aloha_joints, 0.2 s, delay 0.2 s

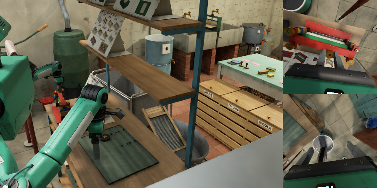R joints 72 53 -53 116 -90 115 -120, 506 -278 1346, 0 0 -100, 0 -100 0, 110. L joints -44 41 67 79 56 -94 154, 84 835 1055, 0 -1 -100, -47 88 -1, 25. Torso joints 902. Base. Camera 621 -1097 1957, 5 90 -44, 100 -5 0
[-0.769, 0.721, 1.178, 1.386, 0.981, -1.645, 2.695, 0.23, 1.265, 0.918, -0.922, 2.018, -1.568, 2.011, -2.101, 1.00, 0.902, 0.000, 0.000, 0.000]

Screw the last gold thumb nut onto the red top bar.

[-0.774, 0.810, 1.257, 1.071, 0.973, -1.580, 2.608, 0.00, 1.265, 0.918, -0.923, 2.017, -1.569, 2.011, -2.102, 1.00, 0.903, 0.000, 0.000, 0.000]
